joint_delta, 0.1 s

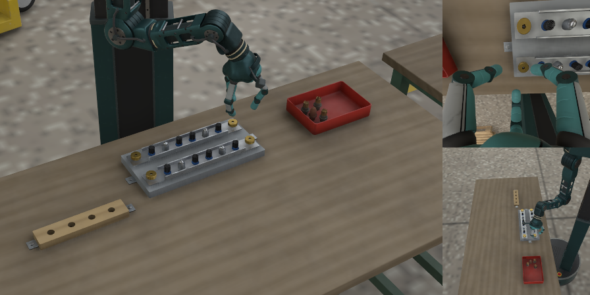R joints -63 -8 121 14 -75 159, 197 284 95, 0 0 -100, -10 -100 0, 56, tips 0 -37 152, 32 19 152, -31 18 152. Torso joints 813. Base. Camera 1784 60 1229, -77 9 -63, 8 100 4

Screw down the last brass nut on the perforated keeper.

R495536502549442436533t500482500i517510500m483510500 B500500500
